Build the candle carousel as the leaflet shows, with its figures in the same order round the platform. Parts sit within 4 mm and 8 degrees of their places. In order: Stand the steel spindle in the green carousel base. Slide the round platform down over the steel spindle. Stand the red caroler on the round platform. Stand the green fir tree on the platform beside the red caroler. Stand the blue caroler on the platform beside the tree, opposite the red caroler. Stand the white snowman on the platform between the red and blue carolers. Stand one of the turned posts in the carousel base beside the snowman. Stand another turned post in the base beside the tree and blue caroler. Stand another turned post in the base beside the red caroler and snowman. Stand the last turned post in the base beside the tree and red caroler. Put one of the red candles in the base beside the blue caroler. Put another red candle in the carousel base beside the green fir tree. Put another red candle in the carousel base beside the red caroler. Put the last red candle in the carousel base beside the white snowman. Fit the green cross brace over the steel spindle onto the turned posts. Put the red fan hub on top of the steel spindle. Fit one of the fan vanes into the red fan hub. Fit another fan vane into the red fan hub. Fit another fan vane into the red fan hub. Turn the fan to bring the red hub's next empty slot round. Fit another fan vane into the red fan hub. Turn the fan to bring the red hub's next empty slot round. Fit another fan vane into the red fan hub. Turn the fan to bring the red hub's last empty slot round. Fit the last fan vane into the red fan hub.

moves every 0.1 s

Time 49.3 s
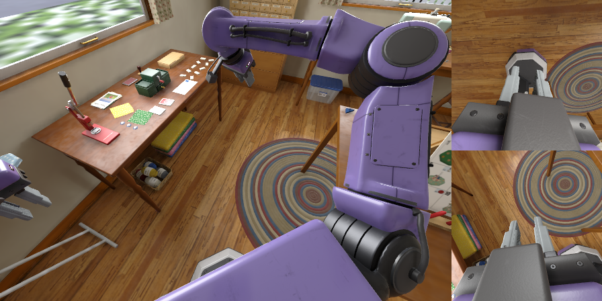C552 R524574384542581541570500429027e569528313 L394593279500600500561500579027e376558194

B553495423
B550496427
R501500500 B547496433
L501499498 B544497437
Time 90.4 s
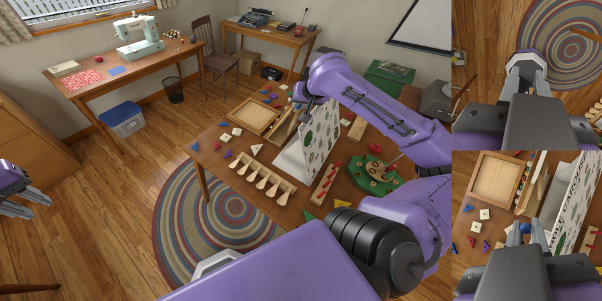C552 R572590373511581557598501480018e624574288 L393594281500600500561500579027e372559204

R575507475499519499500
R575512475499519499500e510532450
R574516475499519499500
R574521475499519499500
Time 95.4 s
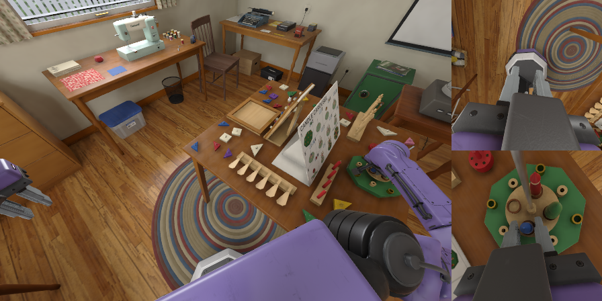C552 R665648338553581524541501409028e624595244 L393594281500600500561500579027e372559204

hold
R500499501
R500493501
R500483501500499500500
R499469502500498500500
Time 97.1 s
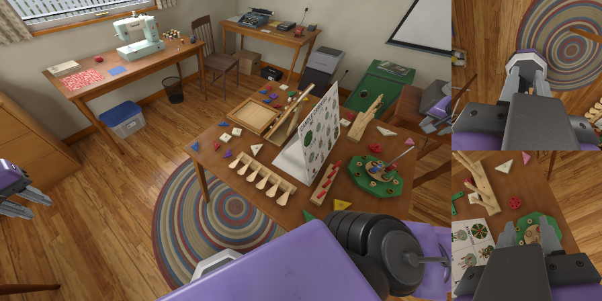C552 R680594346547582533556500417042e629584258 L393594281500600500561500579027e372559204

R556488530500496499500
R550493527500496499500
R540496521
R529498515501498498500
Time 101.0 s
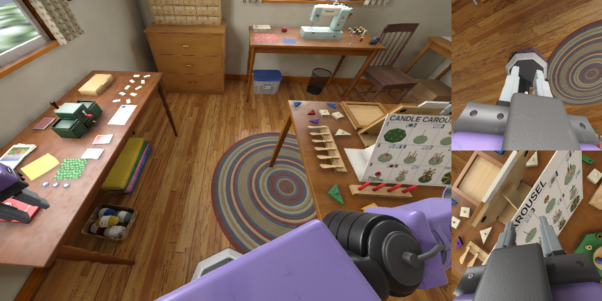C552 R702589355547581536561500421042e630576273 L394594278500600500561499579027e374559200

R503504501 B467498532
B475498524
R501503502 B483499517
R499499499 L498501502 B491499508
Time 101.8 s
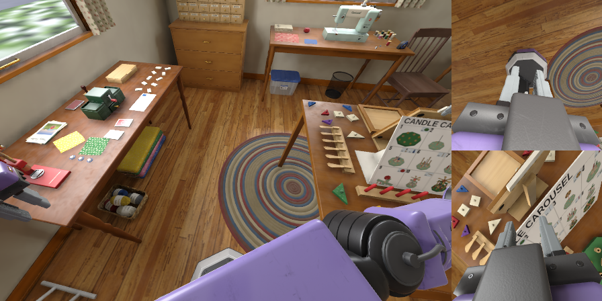C552 R702590354546581536562500421042e629576271 L394593278500600500561500579027e373559199

R499498499 L499500497 B483498528
L499500497 B478498533
B474498537
B470498541
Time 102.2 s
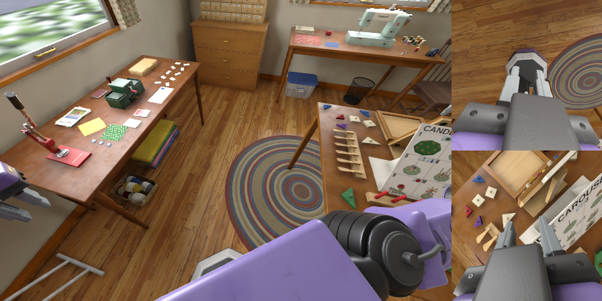C552 R702590355546581536561500421042e630576272 L394594278500600500561500579027e374559200

B466498547
L500499498 B462498552
R499499499 B459498558
R499499500 B456497564
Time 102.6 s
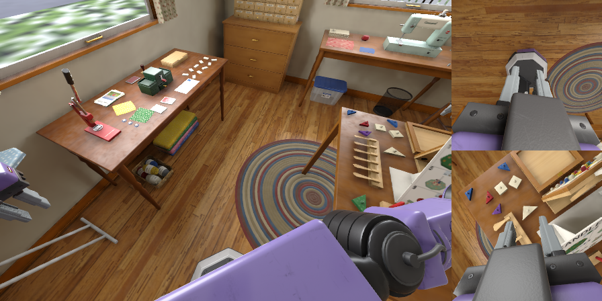C552 R702590355546581536561500421042e630576272 L394594278500600500561500579027e374559200

B454497569
R500500501 B451497572
B450497574
B448496579
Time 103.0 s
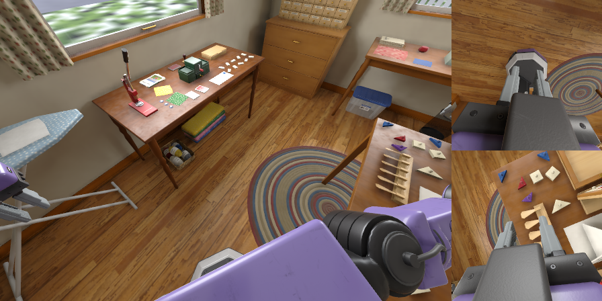C552 R702590355546581536561500421042e630575272 L394594278500600500561500579027e374559199

R500500500 B447496582
L500500499 B446496582
B446496582
B445496584
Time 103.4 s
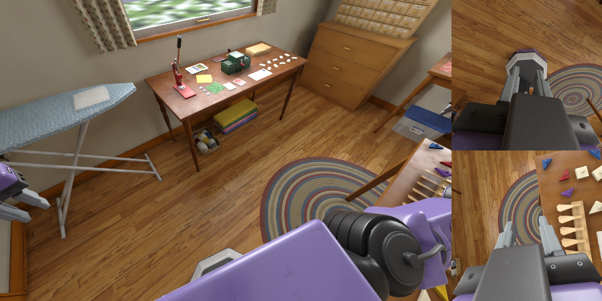C552 R701590355546581536561500421042e630575272 L394594278500600500561500579027e374559199

B446496584
B447496582
B448496580
B449496578
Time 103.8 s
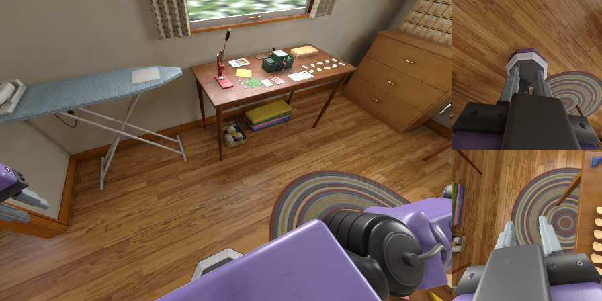C552 R701590355547581536561500421042e630575272 L394594278500600500561500579027e374559199

B451496576
B454497572
B456497566
L501500502 B459497562
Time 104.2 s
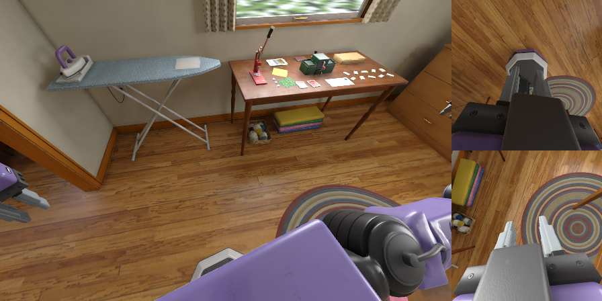C552 R701590355547581536561500421042e630575272 L394594278500600500561500579027e374559200

B462498558
R501500500 B466498551
R501501500 B469498546
R501501500 B473498540
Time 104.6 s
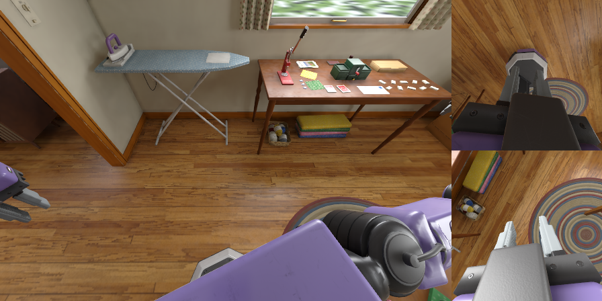C552 R701590355546581536561500421042e629575273 L394594278500600500561500579027e374559196

B478499532
L500500501 B482499524
R501501500 B486499520
L500500502 B491499514
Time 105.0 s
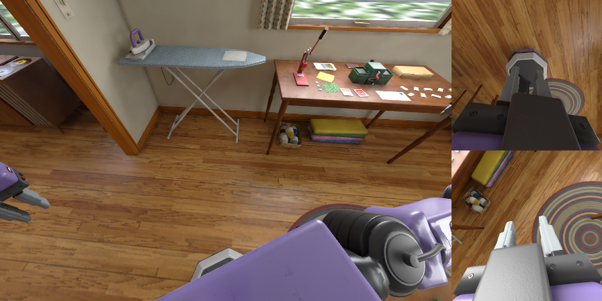C552 R702590355546581536561500421042e629576272 L394594278500600500561500579027e374559198

R501500499 L500500502 B496499507
hold
hold
R500500500
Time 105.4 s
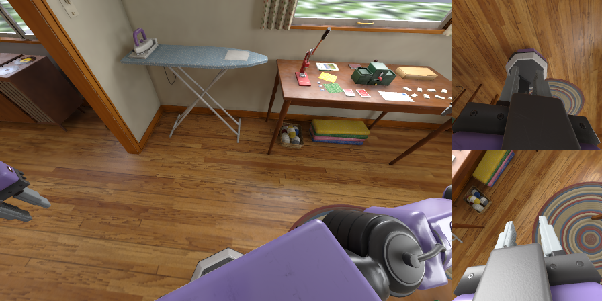C552 R702590355546581536562500421042e629576272 L394593279500600500561500579027e373559200

hold
hold
hold
hold
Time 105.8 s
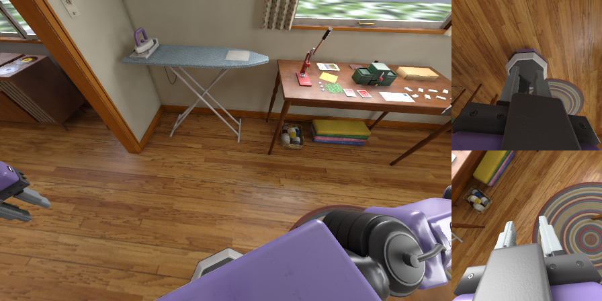C552 R702590355546581536562500421042e629576272 L394593279500600500561500579027e374559200

hold
hold
B500500500
B500500506
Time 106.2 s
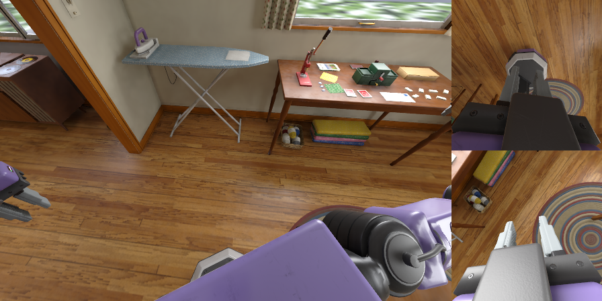C552 R702590354546581536561500421042e629576272 L394593279500600500561500579027e373559200

B500500519
B500500532
R498499501 B500500533
B500500520
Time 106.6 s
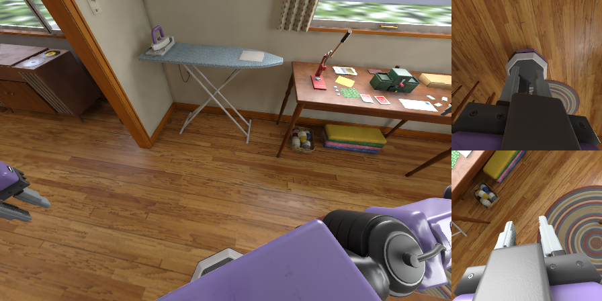C552 R702590355546581536562500421042e630576271 L394594279500600500561500579027e374559201

R500500499 B496500504
B487500491
B475501480
R502499496 B464501468
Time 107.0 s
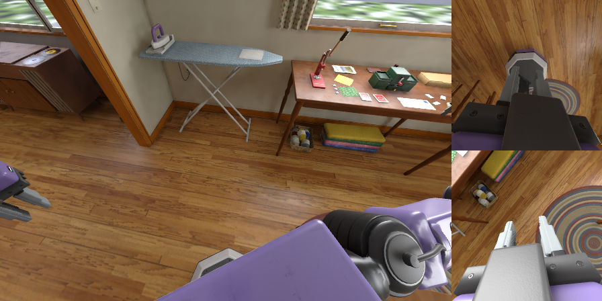C552 R702590354547581536561499421042e630575270 L394594278500600500561500579027e374559198

R503499494 L502498496 B454502460
R502499496 B445503456
R502499497 L501499500 B439504451
B435504450
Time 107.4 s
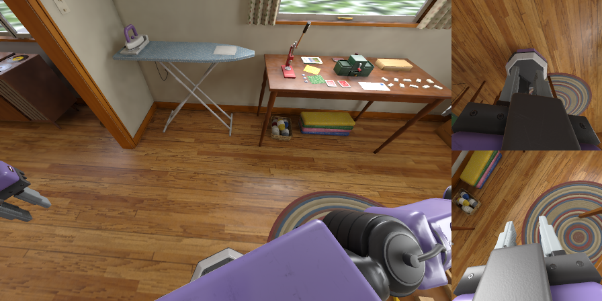C552 R702590354546581536561500421042e627576276 L394593279500600500561500579027e372559201

B432505451
R499499499 B432505451
B436505456
B442504463
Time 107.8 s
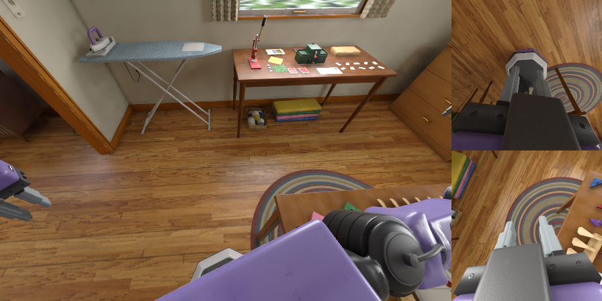C552 R702590354546581536562500421042e627576277 L394593279500600500561500579027e372559202

B450503469
B459503476
R498500503 L498502501 B470502483
R498500504 B482502491
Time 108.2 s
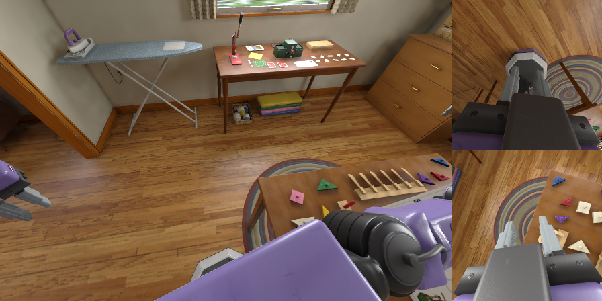C552 R702590354546581537562500421042e629576272 L394593279500600500561500579027e373559201

L498501501 B494502497
B500502493
B501502481
R501501499 L500500501 B500502467
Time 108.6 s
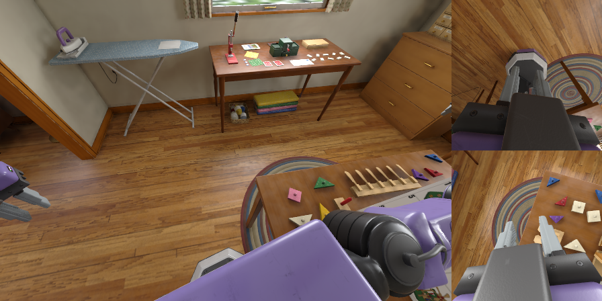C552 R702590354547581536562500421042e630575271 L394594278500600500561500579027e374559199

B500502456
R503501496 B500502447
R501500499 L501500501 B500502439
B500502432
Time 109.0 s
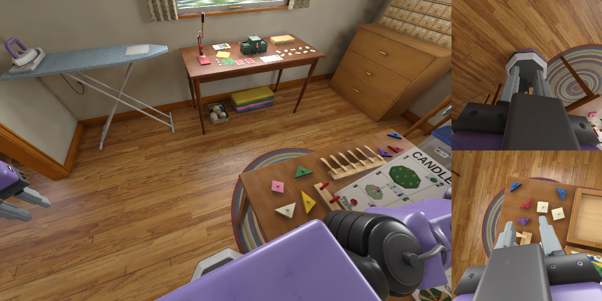C552 R702590354546581536561500421042e628576275 L394593279500600500561500579027e374559197

R500499499 B501502427
R502500498 L501500500 B501502422
B500502420
B500502419
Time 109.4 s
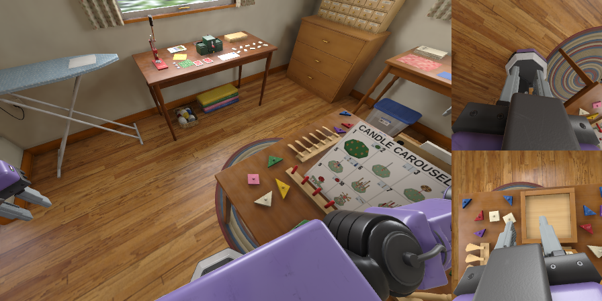C552 R702590354546581536561500421042e629576271 L394594279500600500561500579027e373559200

B501502422
R499499499 B502502425
B501502429
B501502434
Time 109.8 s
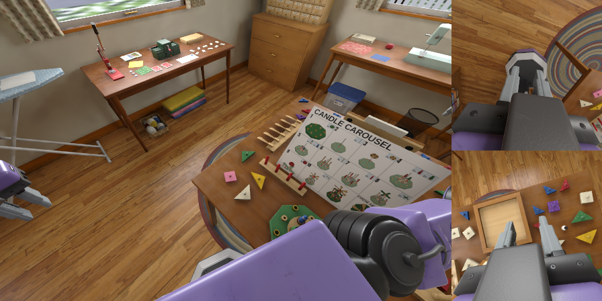C552 R702589354546581536562500421042e628576276 L394594280500600500561500579027e374559199

R500502502 B501502441
B501502451
B501502463
R496501507 L497503504 B501502475
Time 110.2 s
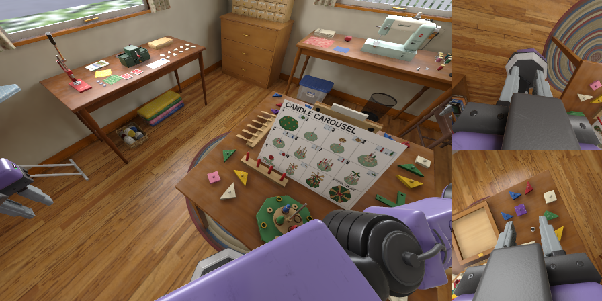C552 R701591356546581536562500421042e628576275 L393594281500600500561500579027e372559204

L497502500 B500502487
R498500502 L498501498
hold
hold
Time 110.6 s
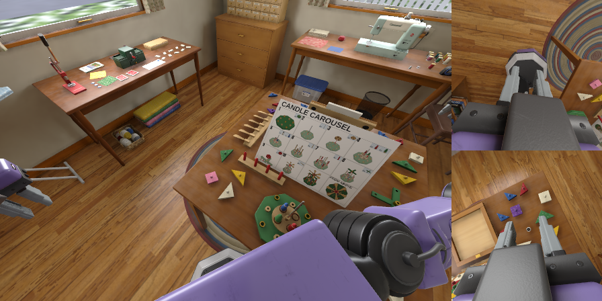C552 R701590357546581536562500421042e628576276 L393594281500600500561500579027e372559204

hold
hold
hold
hold
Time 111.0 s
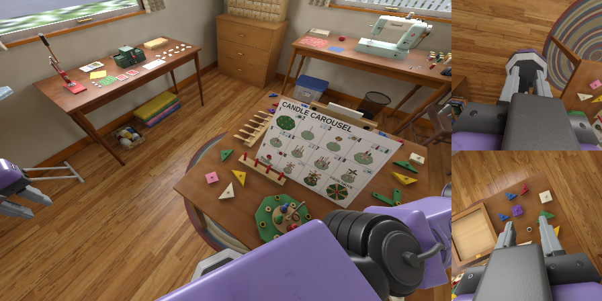C552 R701590357546581536562500421042e628576276 L393594281500600500561500579027e373559204

hold
hold
R499506505 B500500500
R497512508
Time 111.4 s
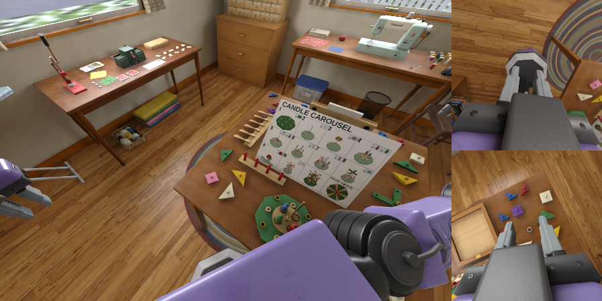C552 R701591357546581536562500421042e628576276 L393594281500600500561500579027e372559204

R495526511
R495541512
R497556510
R498565507500499500500
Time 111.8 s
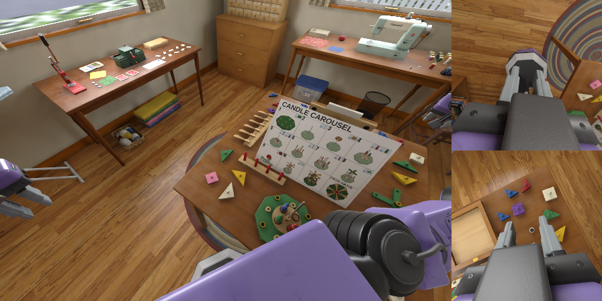C552 R700603361547581536561500421042e629577275 L393594281500600500561500579027e373559204

R499571504
R499573502
R499574501
R499572500500499501500
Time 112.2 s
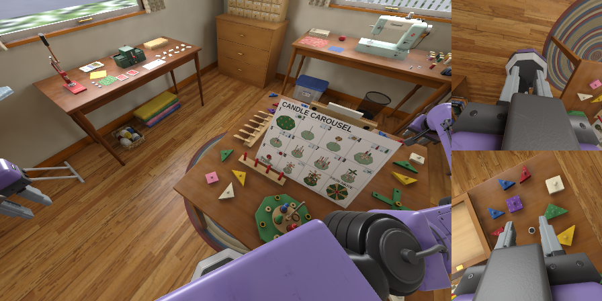C552 R699625361547581536562500421042e629579272 L393594281500600500561500579027e373559204

R499565500
R500556500e499509501
R500542501
R500529501
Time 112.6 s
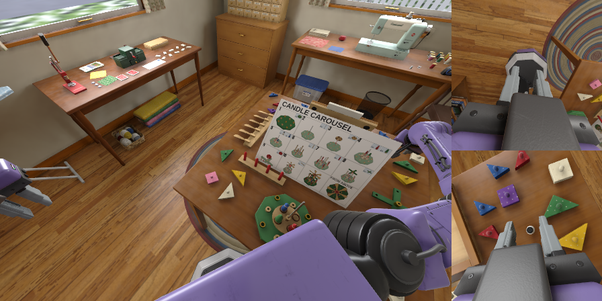C552 R699640361546581536562500422042e628581273 L393594281500600500561500579027e372559204

R500517501
R500509501
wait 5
R500503502
hold
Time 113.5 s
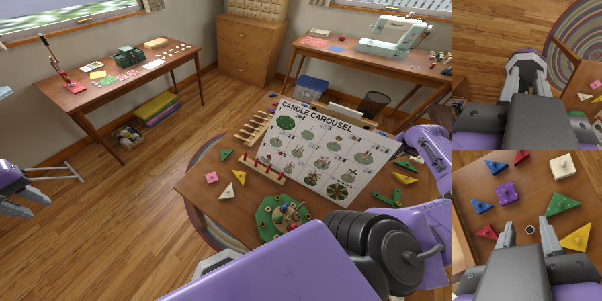C552 R699644361546581537562500422042e628582274 L393594281500600500561500579027e373559204

hold
hold
R500506501
R500512500
R500522500
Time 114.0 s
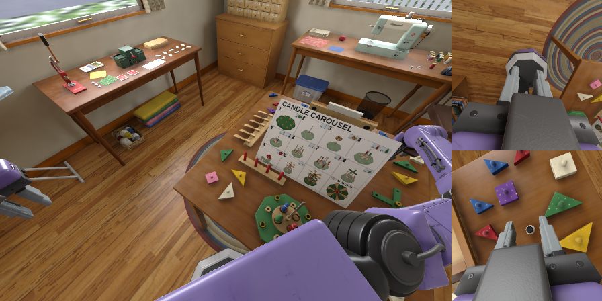C552 R699645361546581537562500422042e628582275 L393594281500600500561500579027e373559204

R499532500
R499537501
R500537501
R500530501
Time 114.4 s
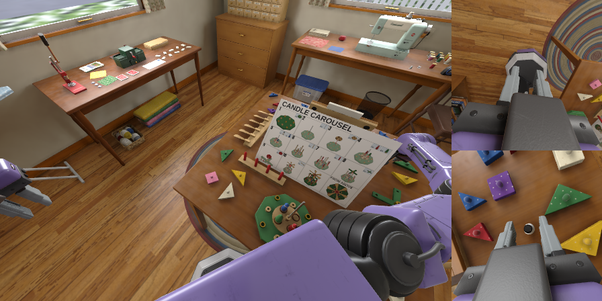C552 R699653361546581537562500422042e627582278 L393593281500600500561500579027e373559204

R501522501
hold
hold
R501504502
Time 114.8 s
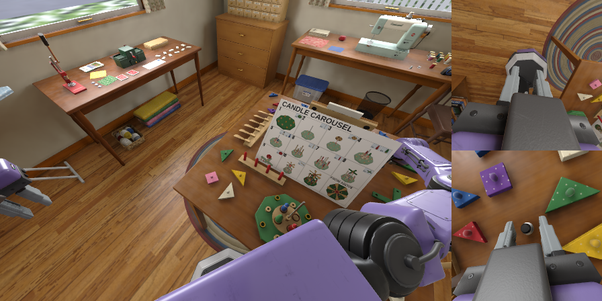C552 R699659360546581537562500422042e626582281 L393594281500600500561500579027e373559204

hold
hold
R501503502500500500470
hold
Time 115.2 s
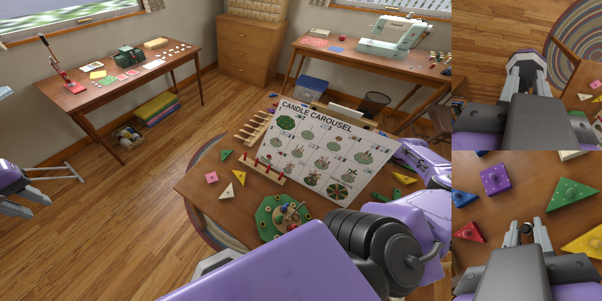C552 R699660360546581537562500422025e626582281 L393594281500600500561500579027e373559204

hold
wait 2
R500503502499499500491
hold
hold
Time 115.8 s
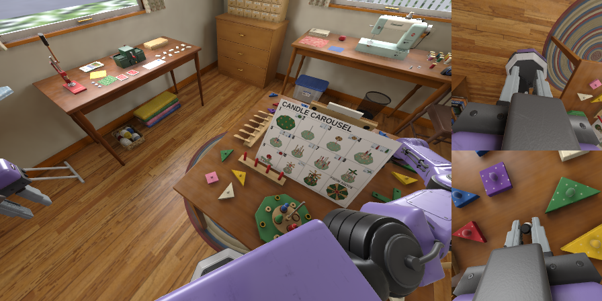C552 R699660360546581537563500422020e626582281 L393594281500600500561500579027e373559204

R501503502500500500500
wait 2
R501496502
R500488502500498500500
R499473503500493500500
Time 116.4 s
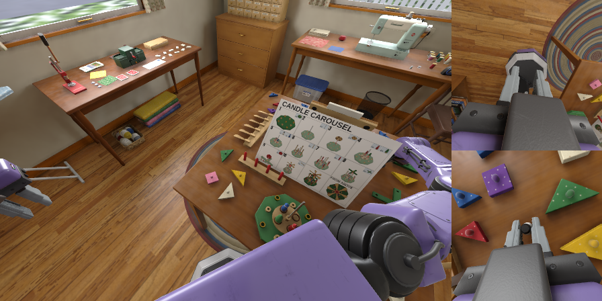C552 R699657360545581537563500423020e626582280 L393594281500600500561500579027e372559204

R499457503500488500500
R500442504500483500500e506505468
R500432503500480499500e505505470
R500428503500478499500
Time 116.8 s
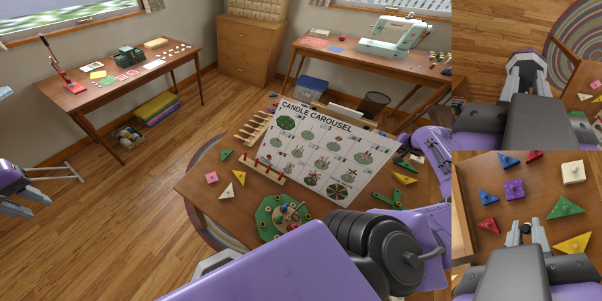C552 R698640361538581545576500435020e628583272 L393594281500600500561500579027e373559204

R499427503500477499500
R498427503500476500500
R495428504500476500500
R488432503500475500500
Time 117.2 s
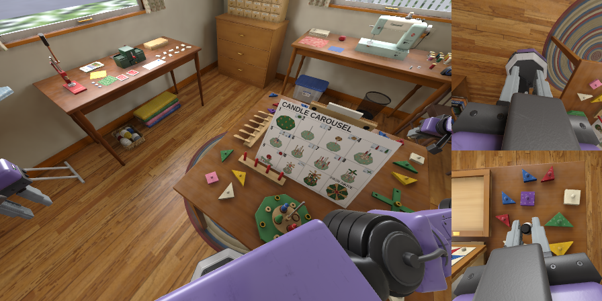C552 R697617362526581553590500456020e629581270 L393594281500600500561500579027e373559204

R480437503500475500500
R468444501500474500500
R457450500500474500500
R445458499500474500500e501508487
